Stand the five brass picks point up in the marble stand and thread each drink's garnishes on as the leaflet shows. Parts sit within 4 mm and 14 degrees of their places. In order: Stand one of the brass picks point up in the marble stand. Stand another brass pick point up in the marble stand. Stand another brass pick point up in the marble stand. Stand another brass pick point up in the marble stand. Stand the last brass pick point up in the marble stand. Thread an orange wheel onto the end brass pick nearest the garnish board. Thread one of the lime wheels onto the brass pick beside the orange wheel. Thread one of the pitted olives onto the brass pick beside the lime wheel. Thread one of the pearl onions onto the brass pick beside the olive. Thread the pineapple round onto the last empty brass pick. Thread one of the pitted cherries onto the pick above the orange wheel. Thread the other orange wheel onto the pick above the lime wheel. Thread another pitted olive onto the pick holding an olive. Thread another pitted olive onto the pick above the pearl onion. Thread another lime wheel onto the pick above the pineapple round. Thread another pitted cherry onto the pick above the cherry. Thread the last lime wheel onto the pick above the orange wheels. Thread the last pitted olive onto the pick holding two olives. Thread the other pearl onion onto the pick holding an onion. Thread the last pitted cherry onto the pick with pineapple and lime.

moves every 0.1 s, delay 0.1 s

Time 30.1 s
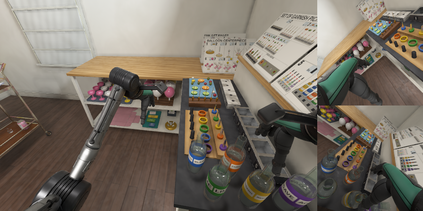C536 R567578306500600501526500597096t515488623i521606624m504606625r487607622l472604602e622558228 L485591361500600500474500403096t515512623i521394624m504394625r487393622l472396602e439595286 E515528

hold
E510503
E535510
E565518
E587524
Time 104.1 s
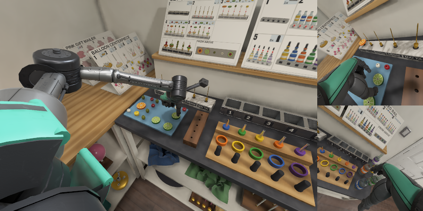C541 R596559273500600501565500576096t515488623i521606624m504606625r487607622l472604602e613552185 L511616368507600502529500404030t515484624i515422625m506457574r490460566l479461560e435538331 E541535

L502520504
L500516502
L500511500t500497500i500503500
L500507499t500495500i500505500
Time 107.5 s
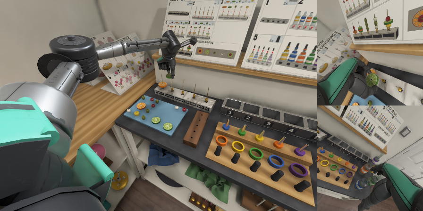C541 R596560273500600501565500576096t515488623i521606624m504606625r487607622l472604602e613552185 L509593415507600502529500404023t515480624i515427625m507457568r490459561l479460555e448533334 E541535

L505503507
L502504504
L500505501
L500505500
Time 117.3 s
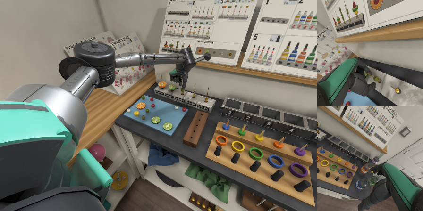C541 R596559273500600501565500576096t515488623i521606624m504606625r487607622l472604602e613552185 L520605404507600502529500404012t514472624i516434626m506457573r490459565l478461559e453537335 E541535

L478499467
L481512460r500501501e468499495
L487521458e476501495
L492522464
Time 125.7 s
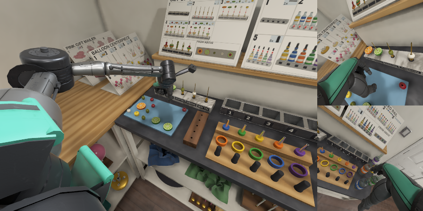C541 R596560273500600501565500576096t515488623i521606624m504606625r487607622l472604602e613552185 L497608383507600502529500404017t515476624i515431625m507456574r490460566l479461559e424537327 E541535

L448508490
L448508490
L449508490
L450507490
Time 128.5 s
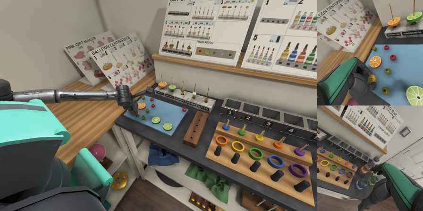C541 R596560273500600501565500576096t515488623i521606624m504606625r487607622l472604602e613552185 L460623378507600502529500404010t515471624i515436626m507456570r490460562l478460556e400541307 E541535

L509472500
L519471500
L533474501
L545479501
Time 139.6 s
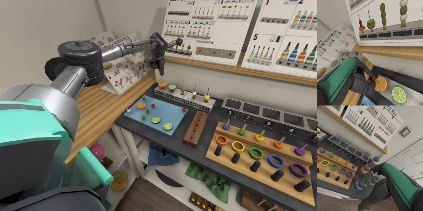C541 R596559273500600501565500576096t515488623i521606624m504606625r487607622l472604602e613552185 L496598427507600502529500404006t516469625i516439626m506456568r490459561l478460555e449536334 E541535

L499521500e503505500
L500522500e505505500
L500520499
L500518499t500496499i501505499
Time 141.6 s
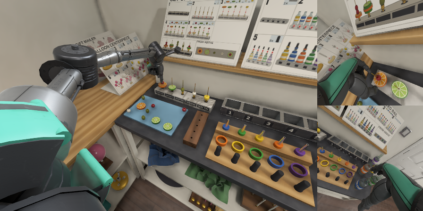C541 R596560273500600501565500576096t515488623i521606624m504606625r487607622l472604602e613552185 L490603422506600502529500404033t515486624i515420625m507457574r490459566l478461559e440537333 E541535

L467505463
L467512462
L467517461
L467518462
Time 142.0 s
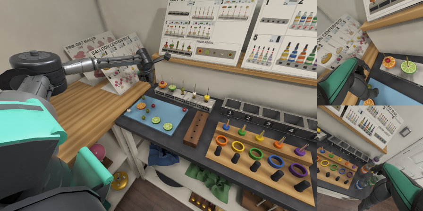C541 R596560273500600501565500576096t515488623i521606624m504606625r487607622l472604602e613552185 L477606407507600503529501404036t515488624i515418625m507457574r490459566l479461560e419538324 E541535

L469517463
L471516466
L478512474
L485508482
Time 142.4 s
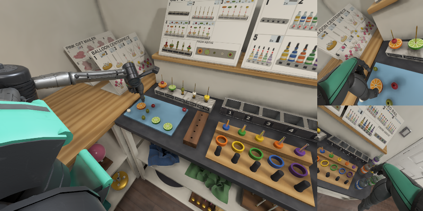C541 R596560273500600501565500576096t515488623i521606624m504606625r487607622l472604602e613552185 L466612393507600503529501404036t515488624i515418625m507457574r490459566l479461560e407539315 E541535

hold
L498501498
hold
hold
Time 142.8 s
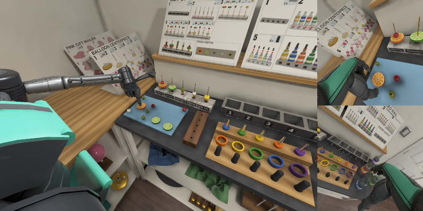C541 R596560273500600501565500576096t515488623i521606624m504606625r487607622l472604602e613552185 L464613391507600502529500404036t515488624i515418625m507457574r490459566l479461560e405540313 E541535

L502508503
L504517507
L504521507
L502519505
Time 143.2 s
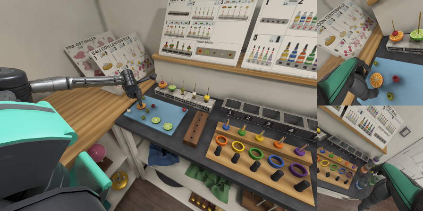C541 R596560273500600501565500576096t515488623i521606624m504606625r487607622l472604602e613552185 L465619393506600502529500404036t515488624i515418625m507457574r490459566l479461560e408540316 E541535

L501516501
L500512500t500496500i500503500
L500507500t500494500i500505500
L500504500i500505500
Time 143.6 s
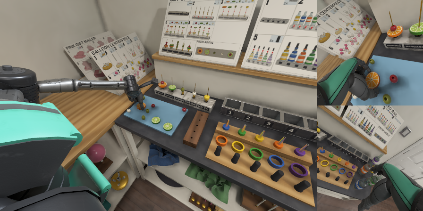C541 R596560273500600501565500576096t515488623i521606624m504606625r487607622l472604602e613552185 L465624393507600502529500404032t515486624i515421625m507457574r490459566l479461560e410541317 E541535

Lt500496500i500505500
Lt500498500i500503500
Lt500497500i500504500m500500498r500500498l500500498
Lt501496500m500500497r500500497l501500497
Li501504500m500500497
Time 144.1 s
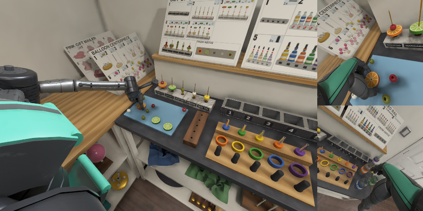C541 R596560273500600501565500576096t515488623i521606624m504606625r487607622l472604602e613552185 L465624393507600502529500404030t515484624i515422625m507457572r490459564l479461558e410541317 E541535

Lt501495500i501505500m500500497r500500497l501499498
L499499500
L499492500
L501482500
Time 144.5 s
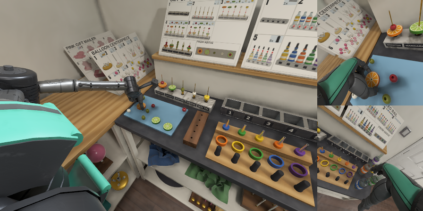C541 R596560273500600501565500576096t515488623i521606624m504606625r487607622l472604602e613552185 L465624393507600502529500404029t515484625i515423626m507456569r490459561l479460556e409541317 E541535

L506471502
L513465504m500500499r499499499l500500499
L524465508
L534468511
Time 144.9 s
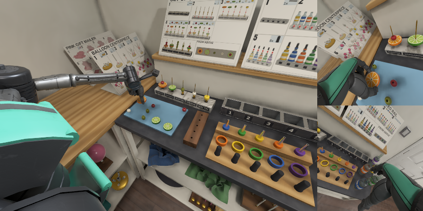C541 R596559273500600501565500576096t515488623i521606624m504606625r487607622l472604602e613552185 L470611395507600502529500404029t515484625i515423626m507456569r490459561l479460555e410539318 E541535

L540470514
L541471514
L541472515
L541473516e536491519
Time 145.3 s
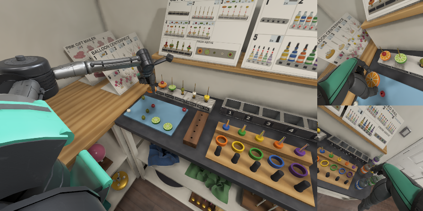C541 R596560273500600501565500576096t515488623i521606624m504606625r487607622l472604602e613552185 L487599401507600502529500404029t515484625i515423626m507457568r490459561l479460555e422538326 E541535

L542479518e540492518
L541485520e543492516
L532492517e535498511
L522495512e524499506
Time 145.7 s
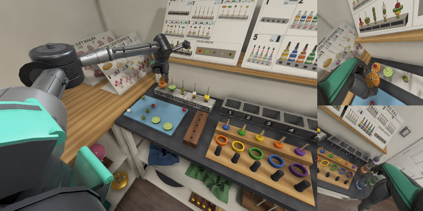C541 R596560273500600501565500576096t515488623i521606624m504606625r487607622l472604602e613552185 L503592409507600502529500404029t515484625i515423626m507457568r490459561l479460555e438535332 E541535

L510499505
hold
hold
L500500500
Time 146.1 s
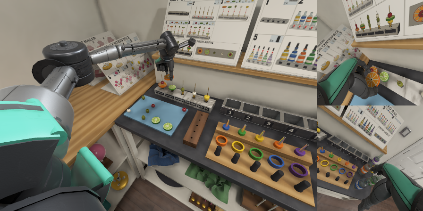C541 R596559273500600501565500576096t515488623i521606624m504606625r487607622l472604602e613552185 L506592410507600502529500404029t515484625i515423626m507457568r490459561l479460555e441535333 E541535

hold
L501500502
L505500508
L509501515
L511501516
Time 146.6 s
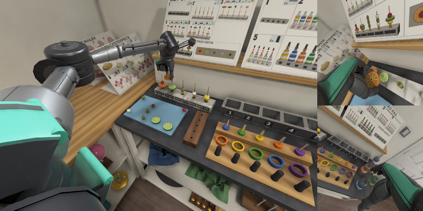C541 R596559273500600501565500576096t515488623i521606624m504606625r487607622l472604602e613552185 L507592412507600502529500404029t515484625i515423626m507457568r490459561l479460555e445535334 E541535

L509502513
L505503508
L502504504
L500504502
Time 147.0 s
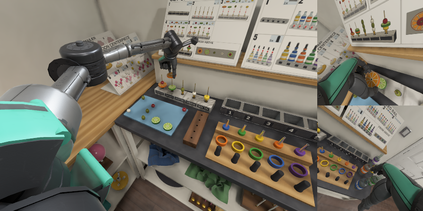C541 R596560273500600501565500576096t515488623i521606624m504606625r487607622l472604602e613552185 L510594417507600502529500404029t515484625i515423626m507457568r490459561l479460555e450536334 E541535

L500505500
L500507500
L500510500
L500514500
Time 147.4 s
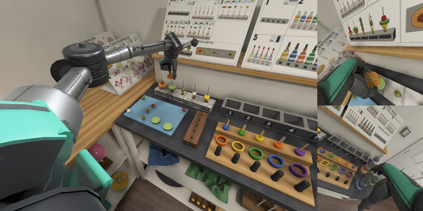C541 R596560273500600501565500576096t515488623i521606624m504606625r487607622l472604602e613552185 L510596417507600502529500404029t515484625i515423626m507457568r490459561l479460555e451538334 E541535

L500517500
L499521500
L499522500
L500520499e503504500
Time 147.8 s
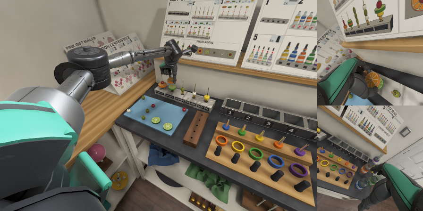C541 R596560273500600501565500576096t515488623i521606624m504606625r487607622l472604602e613552185 L510604417507600502529500404029t515484625i515423626m507457568r490459561l479460555e452541334 E541535

L500517499t500497500i500503500
L500512500t500499500i500501500
L500508500t500501500i500499500
L500503500t500501500i500499500
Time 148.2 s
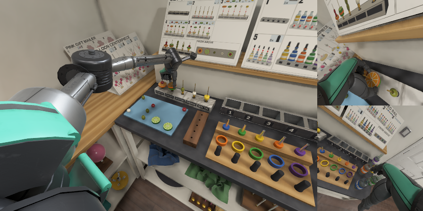C541 R596559273500600501565500576096t515488623i521606624m504606625r487607622l472604602e613552185 L510611417507600502529500404030t515484625i515423626m507457568r490459561l479460555e453542334 E541535

Lt500502500i500498500
Lt500503500i500497500
Lt500504500i500496500m500500501r500500501l500500501
Lm500500503r500500502l500500502
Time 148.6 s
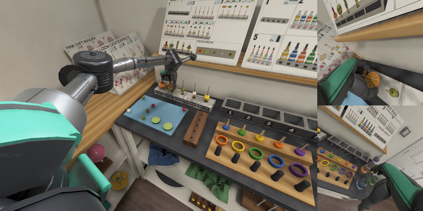C541 R596559273500600501565500576096t515488623i521606624m504606625r487607622l472604602e613552185 L510611417507600502529500404034t515487625i515420626m507457568r490459561l479460555e453542334 E541535

Lm500500504l500501503
L500499500m500500504r500500502
L500492499r500500502l501501502
L499483498t500498500i500501500m500500502r500501503l501500502
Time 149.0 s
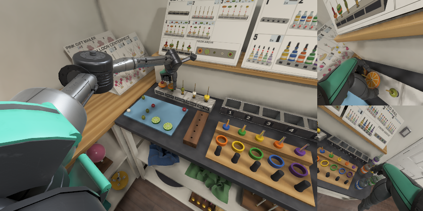C541 R596559273500600501565500576096t515488623i521606624m504606625r487607622l472604602e613552185 L510611417507600502529500404037t515489625i515418626m507457573r490459563l478461558e453542334 E541535

L494479493t500492500i500507500
L487482487t500489500i500511500
L477488477t500489500i500512500
L469494468t500489500i500506500
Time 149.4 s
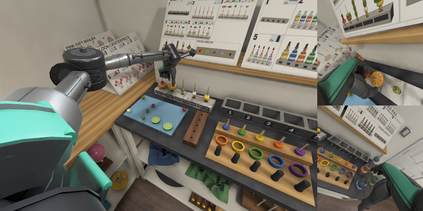C541 R596559273500600501565500576096t515488623i521606624m504606625r487607622l472604602e613552185 L506604413507600502529500404025t515481625i515426626m507457574r490460566l479461560e443539333 E541535

L464502462t500496500i500507500
L462510460t500496499e451498482
L462515460t500496499i500507499m500500499r500500499l500500499
L463516461t500498500i500501500m499500500r500500501l500501500
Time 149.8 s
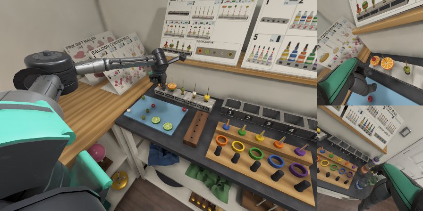C541 R596560273500600501565500576096t515488623i521606624m504606625r487607622l472604602e613552185 L492605398507600503529501404013t515473624i515434626m507457574r490460566l479461560e423539326 E541535

L463516461l500501500
L465514463m500500501r500500501l500500501
L471511470l500499500
L480509478
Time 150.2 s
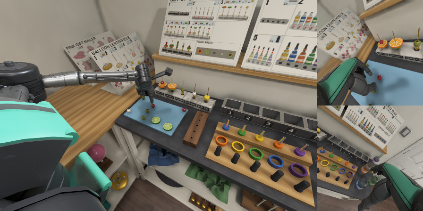C541 R596560273500600501565500576096t515488623i521606624m504606625r487607622l472604602e613552185 L478611383507600503529501404012t515472625i516434626m506457574r490460566l478461560e408540316 E541535

L490505489
L496502496
hold
hold
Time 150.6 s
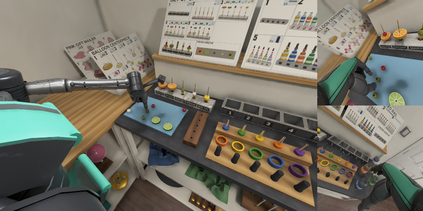C541 R596560273500600501565500576096t515488623i521606624m504606625r487607622l472604602e613552185 L473613379507600502529500404012t515472625i516434626m506457575r490460566l478461560e405540313 E541535

L502508503
L503516505
L503521505
L502519503
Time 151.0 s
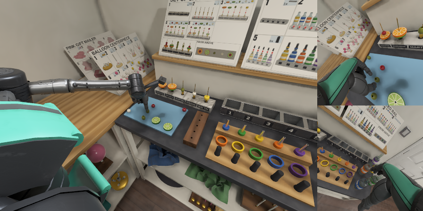C541 R596560273500600501565500576096t515488623i521606624m504606625r487607622l472604602e613552185 L474617380507600502529500404012t515472625i516434626m506457575r490460566l478461560e408540316 E541535

L501516501
L500511500t500496500i500505500
L499507500t500494500i500507500
L500504500t500494500i500507500
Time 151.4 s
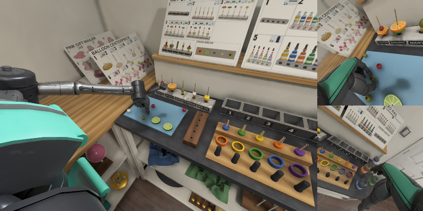C541 R596560273500600501565500576096t515488623i521606624m504606625r487607622l472604602e613552185 L475623380507600502529500404009t515470625i515436626m506457575r490460566l478461560e409541317 E541535

Lt500497500i501506500
Lt500495498i501506498m500500499r500500499l501500499
Lm500500497r500500497l501500498
Ll501500497
